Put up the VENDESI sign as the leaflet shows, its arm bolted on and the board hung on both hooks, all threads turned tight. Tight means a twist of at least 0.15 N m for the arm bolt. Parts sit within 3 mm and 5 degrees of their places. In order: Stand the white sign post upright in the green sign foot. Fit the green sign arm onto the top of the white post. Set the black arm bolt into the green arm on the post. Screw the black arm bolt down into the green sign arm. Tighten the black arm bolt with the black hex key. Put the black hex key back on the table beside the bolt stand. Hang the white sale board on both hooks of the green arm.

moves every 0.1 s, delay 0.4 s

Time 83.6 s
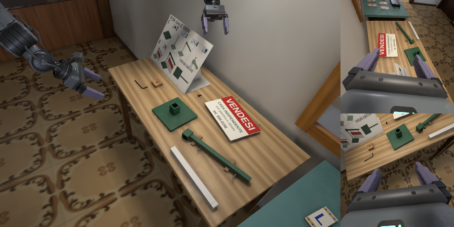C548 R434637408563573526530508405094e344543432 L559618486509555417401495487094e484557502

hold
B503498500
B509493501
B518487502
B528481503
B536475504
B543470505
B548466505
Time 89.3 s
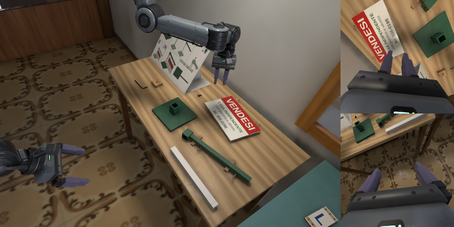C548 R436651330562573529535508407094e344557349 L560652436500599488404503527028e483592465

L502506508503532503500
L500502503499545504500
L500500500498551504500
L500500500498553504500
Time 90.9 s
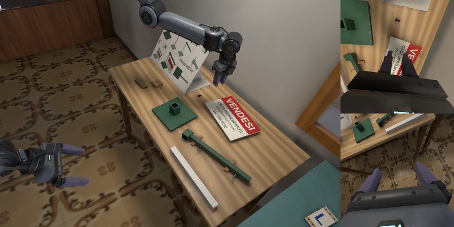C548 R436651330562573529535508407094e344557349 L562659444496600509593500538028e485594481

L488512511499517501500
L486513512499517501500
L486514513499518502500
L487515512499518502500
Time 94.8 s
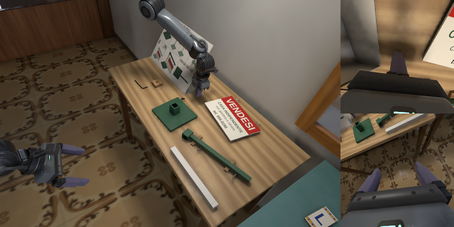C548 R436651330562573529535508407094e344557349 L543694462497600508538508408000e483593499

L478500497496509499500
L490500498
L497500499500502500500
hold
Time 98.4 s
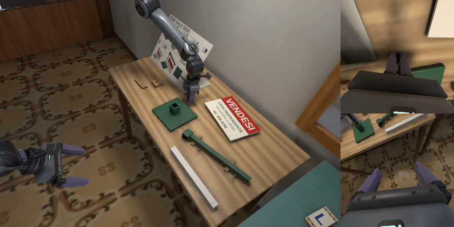C548 R436651330562573529535508407094e344557349 L533699456500600500518500402012e477593503

hold
L495500499
L490500498
L488500497
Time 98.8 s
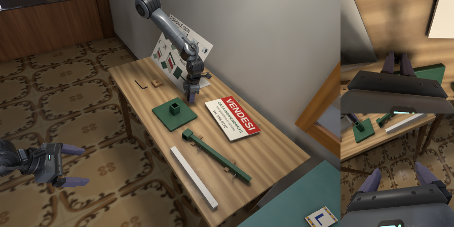C548 R436651330562573529535508407094e344557349 L533699456500600500518500402021e478593503

L490500498
L495500499
hold
hold
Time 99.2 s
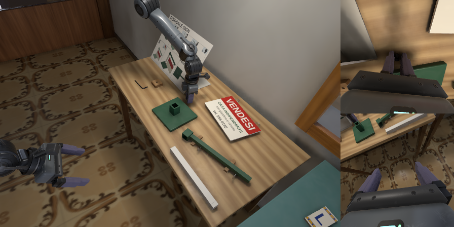C548 R436651330562573529535508407094e344557349 L531699456500600500518500402021e476593504

L500500500501500500479
hold
L500500500500500500500
hold
hold
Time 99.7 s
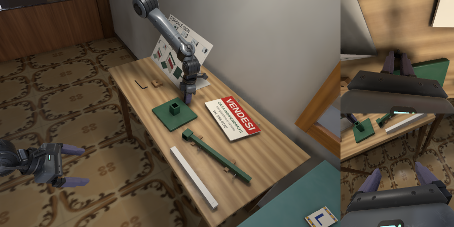C548 R436651330562573529535508407094e344557349 L529699455500600500518500402021e475593505

hold
hold
hold
R496498499501503501464 L500490500
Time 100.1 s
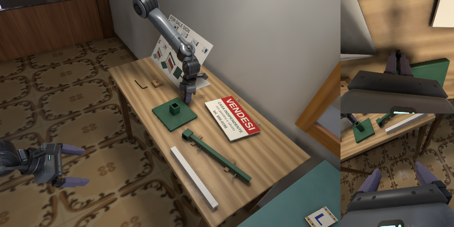C548 R436651330562573529535508407094e344557349 L529699455500600500518500402012e475593505

R490498497503507502500 L499479500500500499500
R478507494505512504500 L495469501500500494500
R468516492506515505500 L489462500500501489500
R465520491506517505500 L478461499498502487500e479483545
R468520490505518505500 L467464496496504487500e487476551
R474517490505517506500 L461465494494505488500e498472551
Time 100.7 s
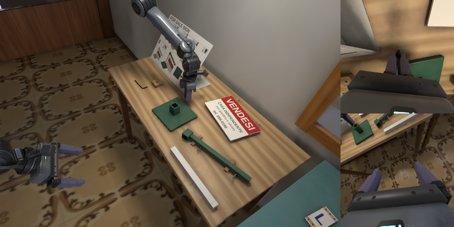C548 R433651329562573527528512405086e342556349 L528693455502600500518500402012e473593507

R480513491504517506500 L460465493493505491500e507471545
R485510492504517506500 L460465491492505494500e511474536
R485508493505517506500 L460465490492505495500e513477528
R487506493504518506500 L461464490492504496500
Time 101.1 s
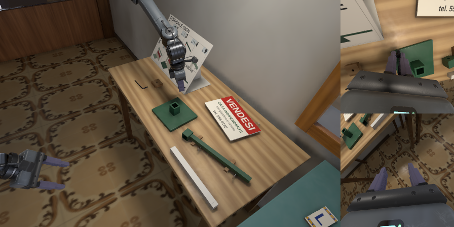C548 R418659326562576518501522402058e333558354 L517676454521598495513492401012e466586526

R488505494503517506500 L462463489492504498500
R490505496503514505500 L463462489492505499500e500490510
R492503496502510503500 L465462489492504499500e491493507
R496502498501505501500 L472469491494503500500e487496504
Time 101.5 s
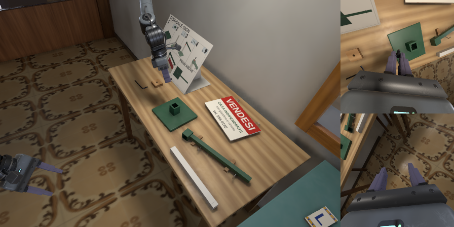C548 R411663322558581508474528408058e328559357 L500660451528594482505479402012e470575542

L481478494496502500500e488499502
R501500500 L491488497e493500500
L497496499e497500500
Le499500500
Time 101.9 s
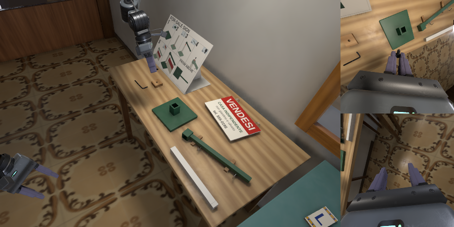C548 R407665321554584500455529416058e325559359 L484644447527591469499468405012e471569547

hold
hold
hold
B500501502
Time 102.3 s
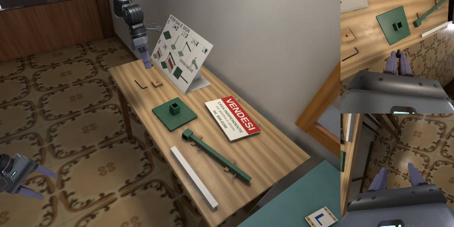C548 R407665320554584500455529416058e325559359 L480639446527590466498465406012e467569547

B500502507
B501503515
B501505524
B501507532
B500509539
B501510546
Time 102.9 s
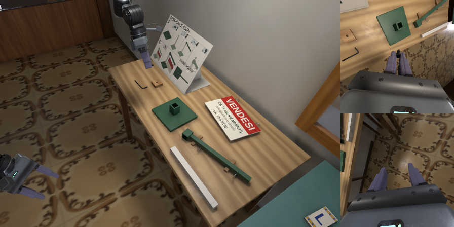C548 R408665321554584501456529415058e326559359 L481639447527590467499466406012e467569548

B502511553
R500500500 B503513559
B503514564
B504515569
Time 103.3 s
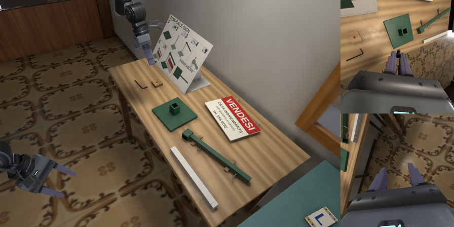C548 R424665323554584506464529412058e339559353 L484639455530590469508466406012e461569554

B504516573
B505516576
B505517579
B505517580
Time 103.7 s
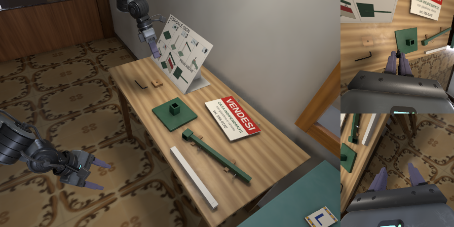C548 R453665330552584515480529407058e364559344 L489639471535590475524466409012e449569564

B505517581
B505517581
B505518581
B505517580
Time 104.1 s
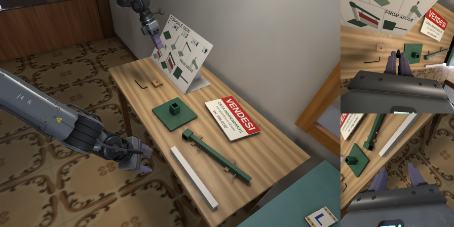C548 R489665346547584527502529404058e399559340 L492639491540590484544466417012e431569573

B505517577
B505516574
B504515570
B504514565
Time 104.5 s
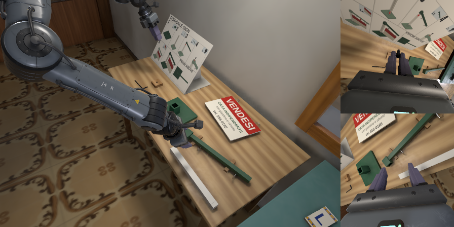C548 R523665372539584538526529408058e437559344 L489639514543590494564466431012e410569578

B504513560
B504511554
B503510548
B503508541
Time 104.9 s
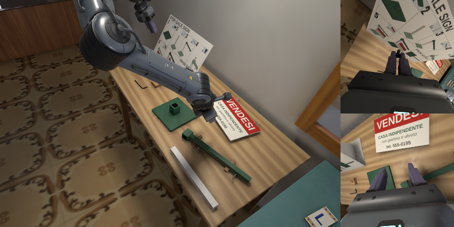C548 R547665404529584546546529416058e470559356 L482639533543590504578466447012e390569578

B502507533
B502506525
B501504518
B501502510
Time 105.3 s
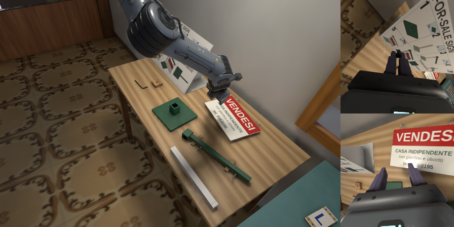C548 R560665430521584550560529425058e492559370 L474639546542590511585466461012e376569574

hold
hold
hold
hold
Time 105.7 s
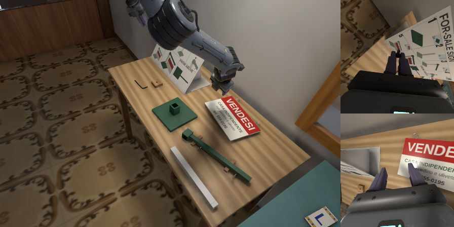C548 R565665443517584552566529431058e502559378 L469639553540590515588466468012e369569572

hold
R500498499499503500500
R500496496498507500500
R499497492498512501500
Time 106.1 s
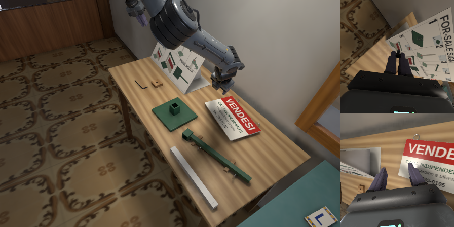C548 R565665444517584552566529431058e503559378 L469639553540590515589466469012e369569572

R498499487497516501500
R496501481496518501500
R495503477496518501500
R494505473496518501500
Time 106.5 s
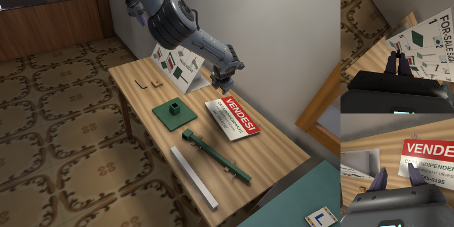C548 R565664443520585549561528426058e502559377 L469639553540590515589466469012e369569572

R492507470496518501500
R491507467497518501500
R490507465497517501500
R488508462496517501500
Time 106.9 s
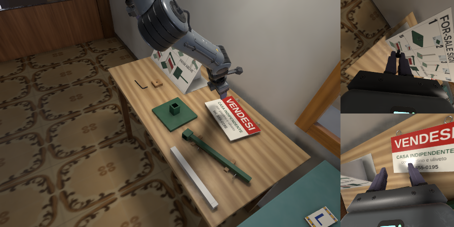C548 R563665434530588537538525411058e496557372 L469639553540590515589466469012e369569572

R487509460496518501500
R486508458497518501500
R486507456497518500500
R485508454496517500500
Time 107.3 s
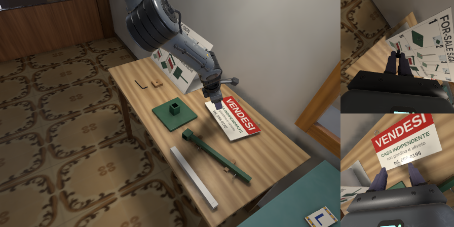C548 R558668419536590523512520403058e491554367 L469639553540590515589466469012e369569572

R484508453496517501500
R483507453497518501500
R483507451497518501500
R483507451497518501500
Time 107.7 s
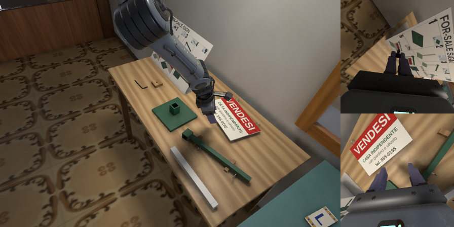C548 R551672400540591508485515402058e486551362 L469639553540590515589466469012e369569572

R483506452496518501500
R483505452496517501500
R483506453497517501500
R484506455497518501500
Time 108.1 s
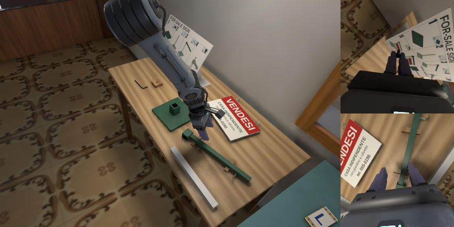C548 R543675379538592493459511410058e482547359 L469639553540590515589466469012e369569572

R485507458496518501500
R488509463496518501500
R490510467496517501500
R494510476497514500500
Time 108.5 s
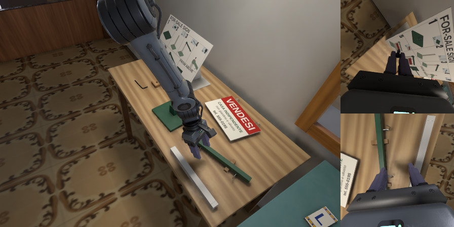C548 R535678359533592479436506424058e479546358 L469639553540590515589466469012e369569572

R498510486498510500500
R500507494499505501500
hold
hold
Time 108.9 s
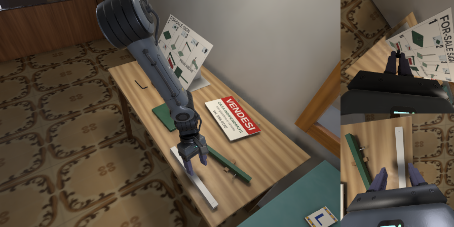C548 R529681343525591466418501443058e478549359 L469639553540590515589466469012e369569572

hold
R502509497
R505518493
R506522492
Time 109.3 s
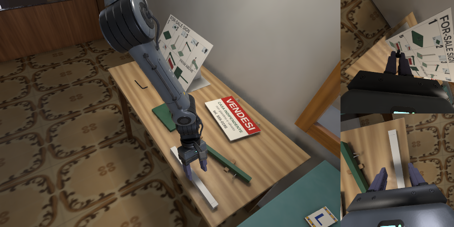C548 R529684341522591464414500448058e478553361 L469639553540590515589466469012e369569572

R506521491
R505518492499500499500
R504514495499500499460
R502509497500500500460
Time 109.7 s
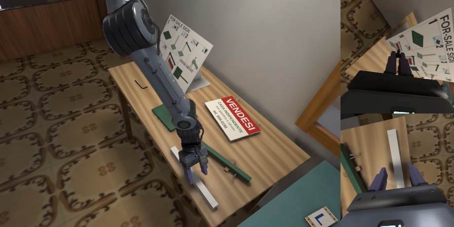C548 R530689338522591464414500448058e478557364 L469639553540590515589466469012e369569572

R501504498500500500460
R501501498500500500460
R500501500500500500460
hold
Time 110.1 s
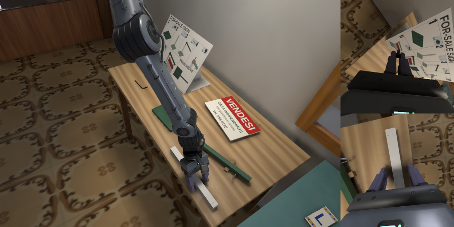C548 R532696336522590464414500448058e481566372 L469639553540590515589466469012e369569572

hold
hold
hold
R500490500
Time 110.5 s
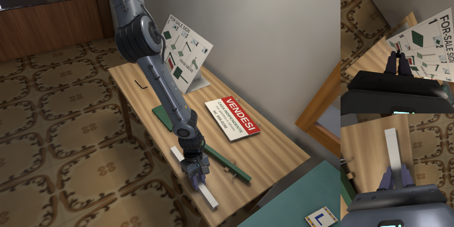C548 R532697335522591464414500448025e481568373 L469639553540590515589466469012e369569572

R500479500500500499500
R502468498499497495500
R502464500499494491500
R499467505498491488500
R498472508498490486500
R496475511497489485500
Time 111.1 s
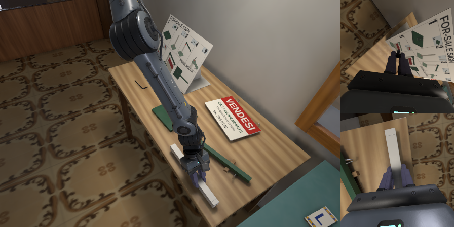C548 R532691335524590463415501448025e480563369 L469639553540590515589466469012e369569572

R495476512497489485500
R493477514497489485500
R493478516496489485500
R492479519496489485500
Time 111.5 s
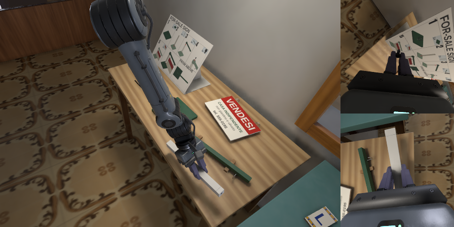C548 R532677338545582464424514437025e475549358 L469639553540590515589466469012e369569572

R491479522496488485500
R489478523495488485500
R488478525495489485500
R488479527495489485500
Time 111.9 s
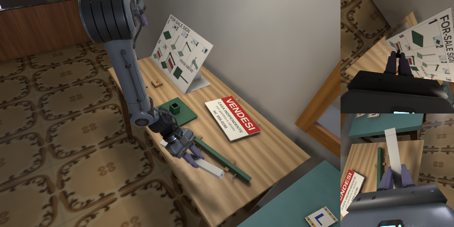C548 R529667345567567469440524424025e470546356 L469639553540590515589466469012e369569572

R488479529495489486500
R488479531495488486500
R488479533494488486500e476516510
R488479535494489486500e471515510
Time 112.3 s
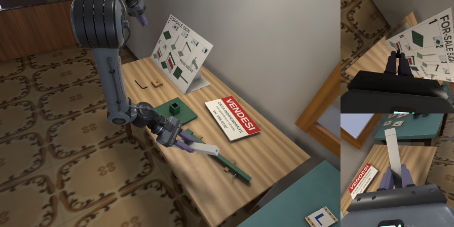C548 R524658355584549478460528413025e464551357 L469639553540590515589466469012e369569572

R487479537494488486500e472513510
R488478539494488486500e471511511
R489478540494488487500e471509511
R489480543493488488500e474507511
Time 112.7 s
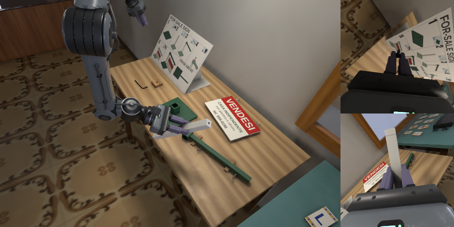C548 R519649370595529490482525405025e456557361 L469639553540590515589466469012e369569572

R490479545493487488500e477507510
R492479547494487487500e479505510
R493478548494487488500e482504508
R495479551493487488500e486502507
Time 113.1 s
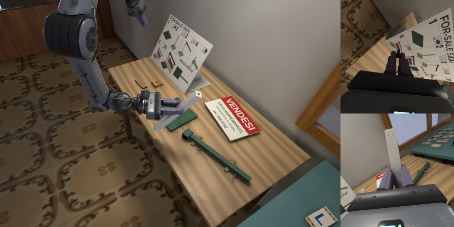C548 R514639387599509505504516401025e443562367 L469639553540590515589466469012e369569572

R497480552493486489500e490501505
R500481554494485490500e500501501
R501483554494485490500
R504490552494484491500
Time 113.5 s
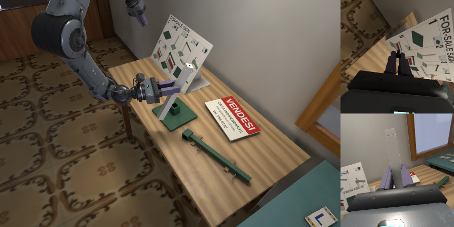C548 R511630409597493524524502403025e434564371 L469639553540590515589466469012e369569572

R507498548494484492500e532509498
R506508534496487495500e527511502
R504516518497490498500e516510506
R501513508498494500500e508506504
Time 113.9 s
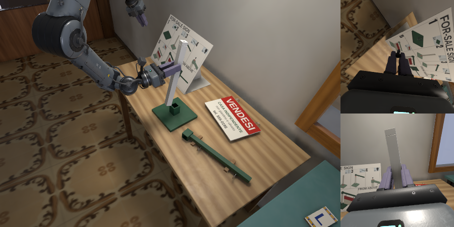C548 R512622432588482545543486411025e434565372 L469639553540590515589466469012e369569572

hold
hold
hold
R499507499
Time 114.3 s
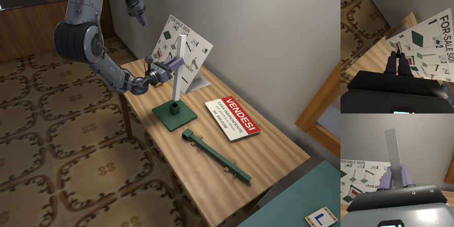C548 R515626444577479560556478420025e444570373 L469639553540590515589466469012e369569572

R498514499501499500500
R498516499
R499516499
R500513499
